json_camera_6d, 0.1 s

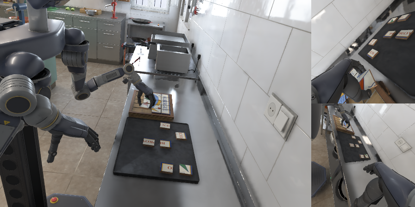R -235 135 649, -13 88 45, 75 -21 63, 96, tips 15 -12 123, 21 106 124, 4 106 125, -13 107 122, -28 104 102. L -59 9 1389, -1 91 41, -94 -14 30, 51, tips 15 -12 124, 24 -78 125, 7 -79 125, -10 -43 56, -22 -42 51. Base. Camera 715, 12 -88 -45
{"right": {"position": [-0.235, 0.135, 0.649], "rotation": [-0.650, -0.419, 0.634, 0.750, -0.214, 0.626], "gripper": 0.096, "thumb": [0.015, -0.012, 0.123], "index": [0.021, 0.106, 0.124], "middle": [0.004, 0.106, 0.125], "ring": [-0.013, 0.107, 0.122], "little": [-0.028, 0.104, 0.102]}, "left": {"position": [-0.059, 0.009, 1.389], "rotation": [-0.336, 0.382, -0.861, -0.942, -0.144, 0.304], "gripper": 0.051, "thumb": [0.015, -0.012, 0.124], "index": [0.024, -0.078, 0.125], "middle": [0.007, -0.079, 0.125], "ring": [-0.010, -0.043, 0.056], "little": [-0.022, -0.042, 0.051]}, "base": [0.000, 0.000, 0.000]}

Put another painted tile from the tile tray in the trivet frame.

{"right": {"position": [-0.235, 0.135, 0.649], "rotation": [-0.650, -0.418, 0.634, 0.750, -0.214, 0.626], "gripper": 0.096, "thumb": [0.015, -0.012, 0.123], "index": [0.021, 0.106, 0.124], "middle": [0.004, 0.106, 0.125], "ring": [-0.013, 0.107, 0.122], "little": [-0.028, 0.104, 0.102]}, "left": {"position": [-0.053, -0.007, 1.433], "rotation": [-0.187, 0.425, -0.886, -0.982, -0.073, 0.172], "gripper": 0.036, "thumb": [0.016, -0.028, 0.123], "index": [0.023, -0.071, 0.125], "middle": [0.007, -0.071, 0.123], "ring": [-0.010, -0.043, 0.055], "little": [-0.022, -0.042, 0.051]}, "base": [0.000, 0.000, 0.000]}
